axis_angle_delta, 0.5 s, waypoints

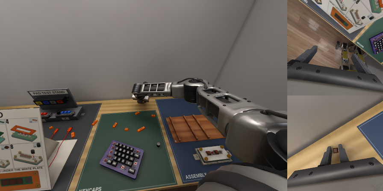R 622 -313 840, 42 -38 -83, -67 -74 0, 23. L 296 312 1081, 0 0 -100, 0 -100 0, 110. Base. Head -29 36. Camera 117 -42 1301, 71 -39 -58, -48 -88 0

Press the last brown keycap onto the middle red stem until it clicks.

right position: 0.0 0.1 0.0; rotation: 0.00 0.00 -1.00 3.0; gripper: 1.9
left position: 0.0 0.0 0.0
base: 0.0 0.0 0.0
head: 0.1 0.0
